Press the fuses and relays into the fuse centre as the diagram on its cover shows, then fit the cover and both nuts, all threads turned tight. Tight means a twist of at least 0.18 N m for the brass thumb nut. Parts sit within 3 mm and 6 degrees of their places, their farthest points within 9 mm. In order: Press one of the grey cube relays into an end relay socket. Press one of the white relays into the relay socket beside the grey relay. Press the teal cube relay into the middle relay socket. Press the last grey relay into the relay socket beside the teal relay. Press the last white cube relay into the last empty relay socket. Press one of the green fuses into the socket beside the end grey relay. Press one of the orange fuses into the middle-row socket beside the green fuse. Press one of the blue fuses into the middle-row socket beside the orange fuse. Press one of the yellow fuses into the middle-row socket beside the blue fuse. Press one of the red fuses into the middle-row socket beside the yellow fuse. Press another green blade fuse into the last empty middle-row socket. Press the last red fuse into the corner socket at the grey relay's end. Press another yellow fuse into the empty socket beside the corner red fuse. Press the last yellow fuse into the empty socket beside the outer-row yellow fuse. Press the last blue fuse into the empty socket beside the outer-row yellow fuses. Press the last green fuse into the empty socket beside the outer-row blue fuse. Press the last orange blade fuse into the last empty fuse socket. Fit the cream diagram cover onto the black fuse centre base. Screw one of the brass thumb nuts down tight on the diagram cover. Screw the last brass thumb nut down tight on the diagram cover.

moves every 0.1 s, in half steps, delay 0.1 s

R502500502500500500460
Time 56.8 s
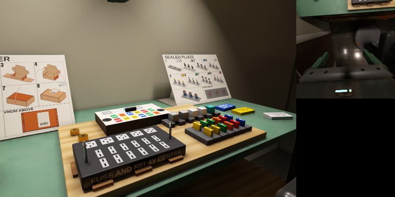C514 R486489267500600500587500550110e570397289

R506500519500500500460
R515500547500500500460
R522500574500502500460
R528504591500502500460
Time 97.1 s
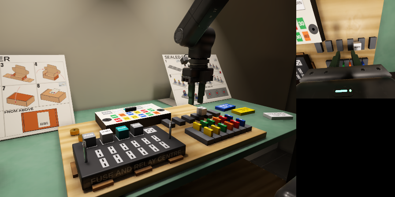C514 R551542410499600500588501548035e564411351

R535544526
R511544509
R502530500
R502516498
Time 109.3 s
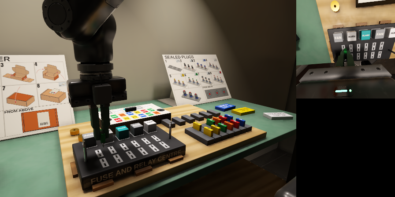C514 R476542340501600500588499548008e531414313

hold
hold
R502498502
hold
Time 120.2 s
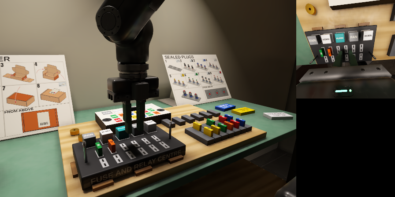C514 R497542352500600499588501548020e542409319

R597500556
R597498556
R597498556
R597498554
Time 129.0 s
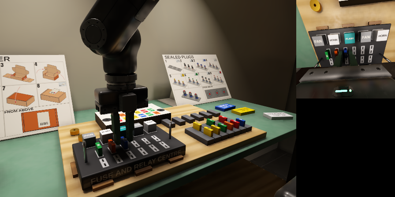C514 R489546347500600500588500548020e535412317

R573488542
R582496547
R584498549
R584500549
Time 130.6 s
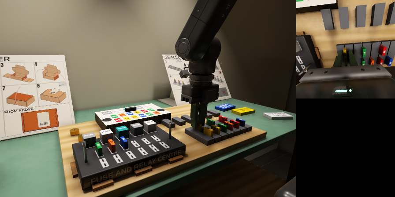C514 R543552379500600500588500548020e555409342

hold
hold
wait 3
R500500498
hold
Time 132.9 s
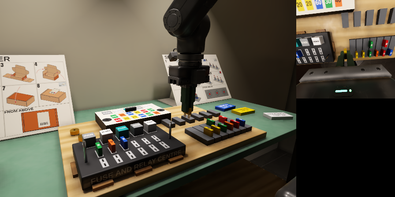C514 R530536372500600500588500547008e560402327

R413494445
R415498445
R415504445
R415516445
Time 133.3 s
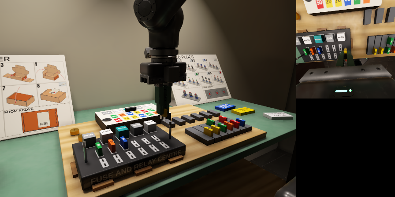C514 R511534360501600500588499548008e553403320

R431530455
R457542473
R481540488
R496526496
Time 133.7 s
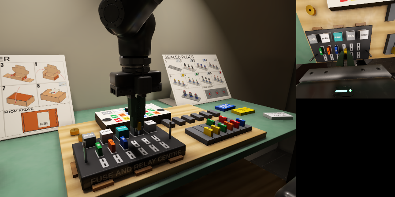C514 R496540351501600500588499548008e542408318

R502512500
hold
hold
hold
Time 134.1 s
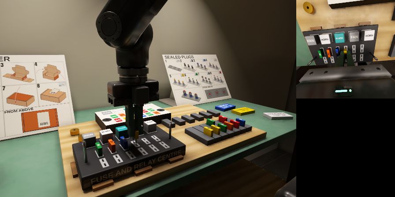C514 R495544350500600500588500548008e539410319

hold
hold
R504498502
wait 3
R502508500
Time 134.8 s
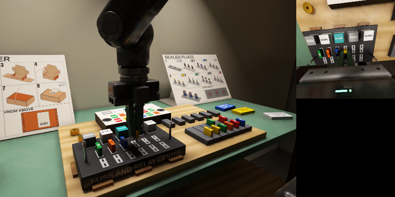C514 R495544351500600500588500548008e539410319

R502518500
R502526500
R502528500
R502534500
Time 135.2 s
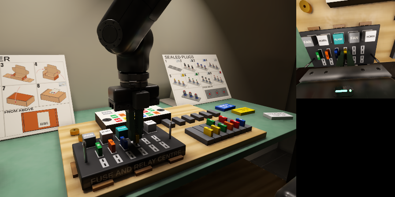C514 R495547351500600500588500548008e537412320

R502536500
R502524500
R502504500
R502500500
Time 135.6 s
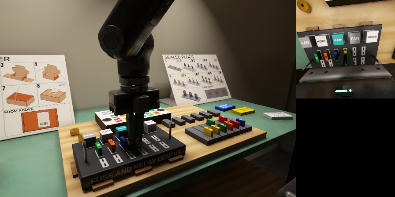C514 R495549351500600500588500548008e535413320

hold
hold
hold
R502500500500500500512
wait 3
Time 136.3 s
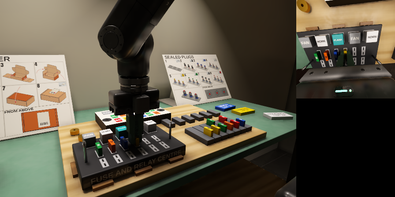C514 R495549351500600501588500547008e535413320

hold
hold
R502494500
R502474500
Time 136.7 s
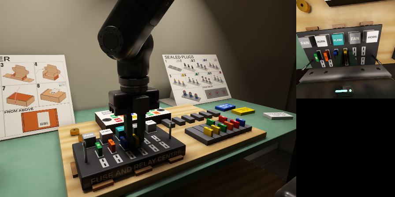C514 R495549351500600500588500547020e535413320

R508456503
R541462522
R575480542
R593494554
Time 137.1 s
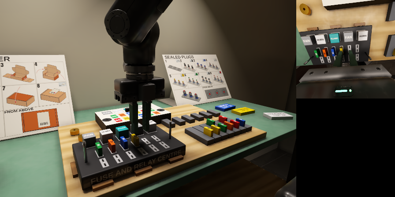C514 R501542354500600500588500548020e542409319

R597498556
R597498558
R597498558
R597500558500500498500
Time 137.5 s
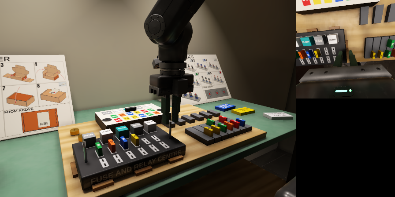C514 R521542366499600500588501547020e551405326

R597500556
R597500558
R597500558
R597502558
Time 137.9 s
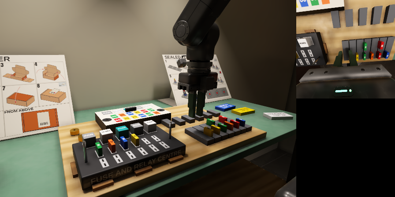C514 R542542378500600500588501547020e560404333

R597506556
R597512556
R591518554
R561532538
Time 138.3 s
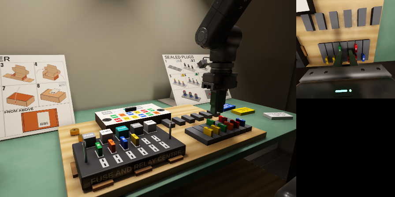C514 R563544390500600500588501547020e569405342

R528544517
R509538505
R502522502
R500510500
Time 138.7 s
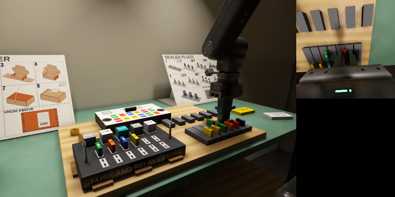C514 R569552394500600500588500548020e570410352

hold
hold
R500498498
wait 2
R500498498
R498498496
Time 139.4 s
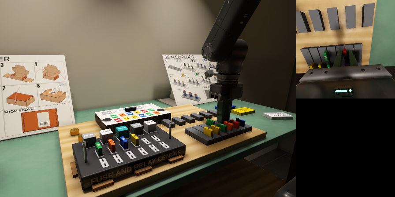C514 R569553394500600500588500547020e569411353

hold
R500500498
hold
hold
R500498498500500500480
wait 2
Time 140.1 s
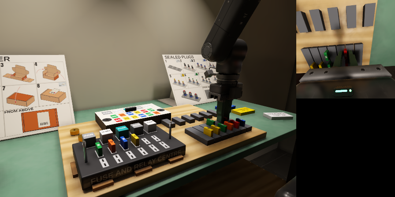C514 R569552393500600500588500547020e569410353

R502500500
hold
hold
R500484498
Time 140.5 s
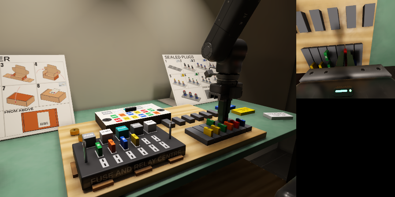C514 R569552394500600500588500548008e569410353

R498456496
R482438486
R456434471
R433444459
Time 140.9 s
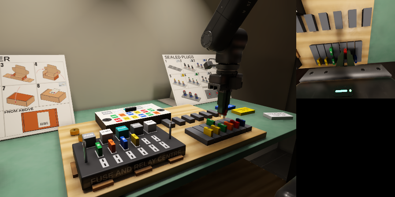C514 R566543392500600500588500547008e571406346

R420460451
R416474447
R413484445
R413490445
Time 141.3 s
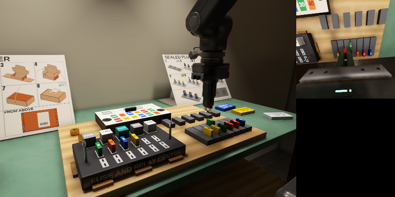C514 R549535382501600500588499547008e569401332

R411494446
R411498446
R411500446
R411500446
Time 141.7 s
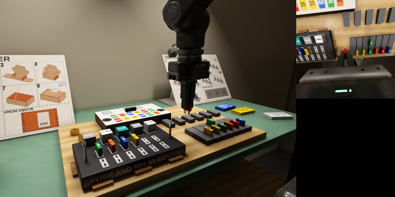C514 R529534370501600500588499547008e562401325

R411500446
R414506447
R414516449
R431530457
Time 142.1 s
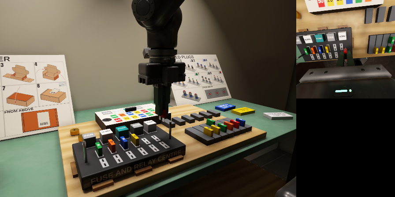C514 R510535359501600500588499547008e554403321

R459544474
R483542490
R498528498
R504512500
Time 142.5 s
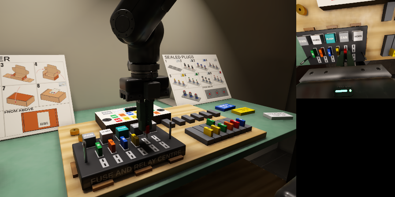C514 R501543354501600500588500547008e543408320

R504504500
R502500500
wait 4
R504498502
hold
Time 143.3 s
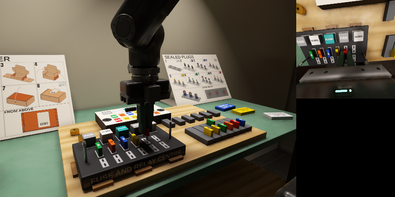C514 R502544354500600500588500547008e542409321

hold
hold
R502508500
R502518500
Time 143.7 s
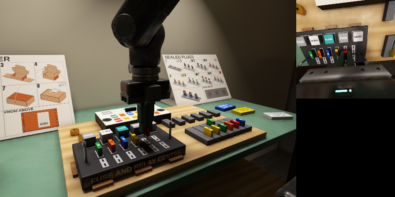C514 R502544354500600500588500547008e542409321

R502526500
R502528500
R502532500
R502534500
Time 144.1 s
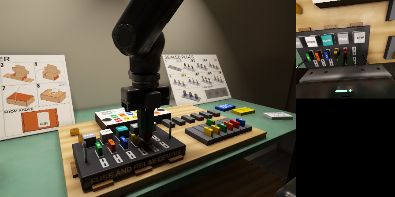C514 R502548354500600500588500548008e539411322

R502520500
R504504500
R504500500
hold
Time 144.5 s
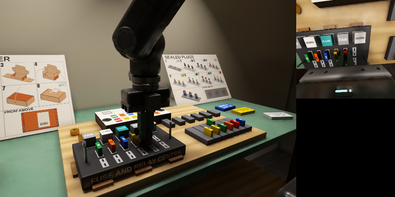C514 R502549354500600500588500548008e538411322

hold
hold
R502500498500500500512
hold
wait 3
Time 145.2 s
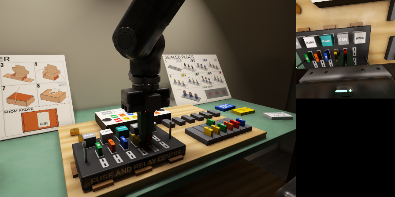C514 R502549354500600500588500547011e538411322

hold
R502494500
R502474502
R508456503
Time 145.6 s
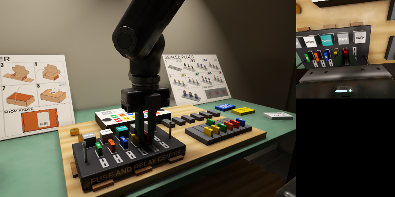C514 R502548354500600500588500548020e538411322

R534462518
R563480537
R578494548
R582498549
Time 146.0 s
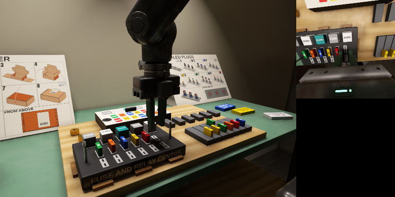C514 R511542359500600500588500548020e547407322

R582500549
R582500549
R582500549
R584500549
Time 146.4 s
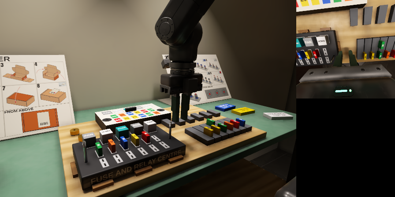C514 R528542370500600500588500548020e555405329

R584502549
R582506549
R582510549
R576518546
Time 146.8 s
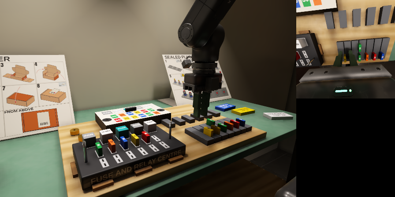C514 R546543381499600500588501548020e562404336

R552532530
R526542515
R509536505
R502524500
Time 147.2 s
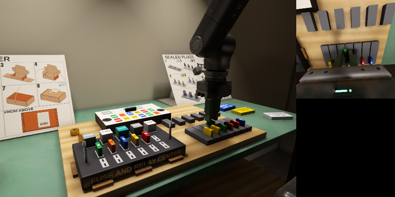C514 R556550387500600500588500548020e564408345

hold
R500502498
hold
hold
hold
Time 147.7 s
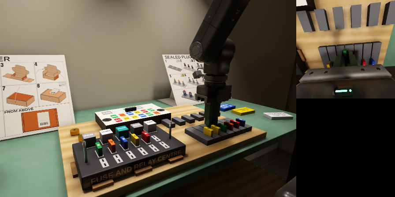C514 R556552386500600500588500547020e562410348

hold
hold
R500498498
hold
R500500498
hold
hold
R500498498500500500480
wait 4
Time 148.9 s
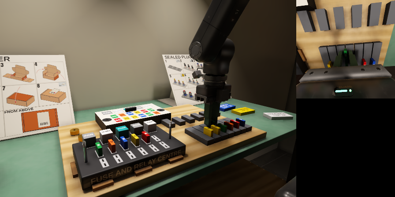C514 R556552386500600500588500547016e562410348

hold
R502484500
R500456498
R489434491
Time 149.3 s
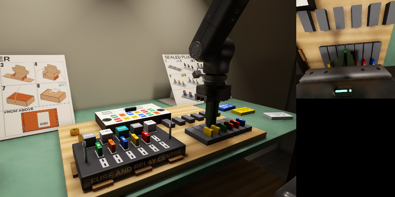C514 R556551386500600500588500548008e562409347

R471424479
R452432469
R437446459
R426462452
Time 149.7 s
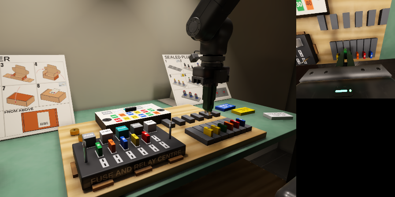C514 R550537383500600500588500547008e568402333

R422474450
R420482451
R420488449
R420494449
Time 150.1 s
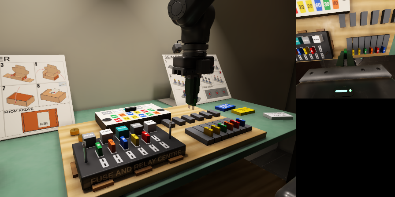C514 R533530373501600500588499547008e565400324

R420500449
R424514452
R433536457
R452554469
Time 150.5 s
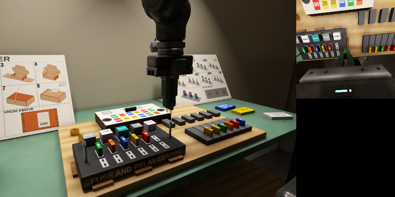C514 R516531362501600500588499547008e558401320

R474560485
R491548495
R502530498
R504512500
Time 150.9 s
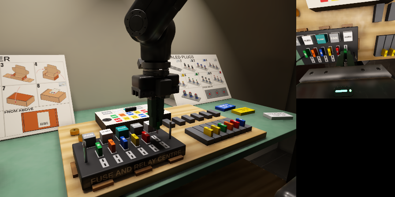C514 R508542358500600500588500548008e546407322

hold
R502500500
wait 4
R504498500
hold
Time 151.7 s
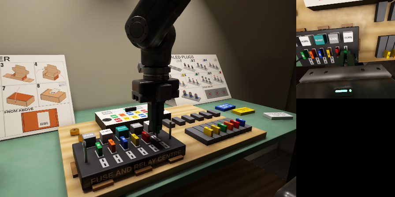C514 R508544358500600500588500548008e545408323

hold
hold
R502508500
R502518500
R502526500
